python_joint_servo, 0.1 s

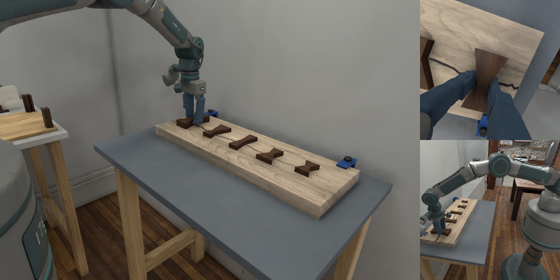R joints -35 72 50 0 57 19, 640 428 48, 1 0 -100, -28 96 0, 28. Torso joints 245. Base. Camera 248 -459 405, 43 80 -41, 89 -46 2
arm.servo_j([-0.614, 1.249, 0.873, -0.006, 1.002, 0.329])
arm.gripper.move(0.028)
torso.move(0.245)
base.move(0.000, 0.000, 0.000)

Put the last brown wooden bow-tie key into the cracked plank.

arm.servo_j([-0.616, 1.251, 0.875, -0.006, 0.998, 0.330])
arm.gripper.move(0.000)
